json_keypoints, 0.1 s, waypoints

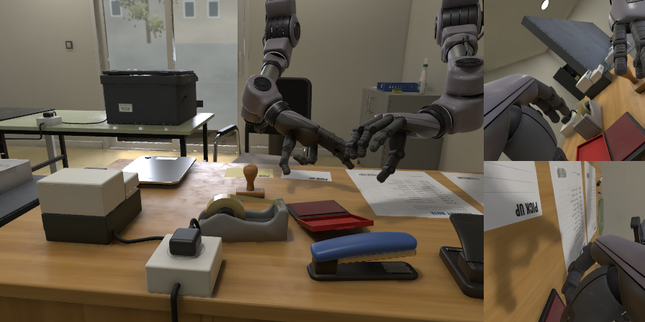R 306 -20 54, 64 29 -72, -47 88 -7, 69, tips 15 5 124, 20 30 83, 5 147 108, -20 145 97, -45 123 84. L 370 112 104, 52 -36 -77, -42 68 -60, 63, tips 15 -8 124, 24 -86 126, 5 -86 125, -14 -86 122, -36 -86 109. Camera 1015 158 283, -87 -41 -28, -43 90 0
{"right": {"points": [229.4, -54.3, 140.2, 326.8, -58.8, 57.3, 284.8, 19.2, 51.2], "thumb": [15.2, 4.6, 124.0], "index": [20.0, 30.2, 83.0], "middle": [5.0, 146.6, 108.2], "ring": [-20.1, 144.5, 97.3], "little": [-44.5, 123.1, 84.4]}, "left": {"points": [307.4, 154.8, 197.2, 352.3, 140.2, 79.3, 387.7, 83.7, 129.2], "thumb": [15.3, -7.7, 124.5], "index": [24.0, -86.0, 125.6], "middle": [5.0, -86.1, 125.3], "ring": [-14.3, -86.2, 121.7], "little": [-36.3, -86.1, 109.3]}}

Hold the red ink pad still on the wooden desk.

{"right": {"points": [232.5, -53.9, 139.1, 329.6, -57.8, 56.2, 288.0, 19.3, 50.3], "thumb": [15.2, 4.8, 124.5], "index": [20.0, 31.0, 80.0], "middle": [5.0, 145.1, 109.4], "ring": [-19.7, 144.3, 97.9], "little": [-44.6, 123.9, 83.6]}, "left": {"points": [308.8, 154.8, 196.0, 354.1, 140.7, 78.2, 390.1, 84.4, 128.4], "thumb": [15.3, -7.2, 124.5], "index": [23.9, -86.4, 125.1], "middle": [5.0, -86.2, 125.3], "ring": [-14.4, -86.7, 121.7], "little": [-36.8, -87.4, 109.1]}}
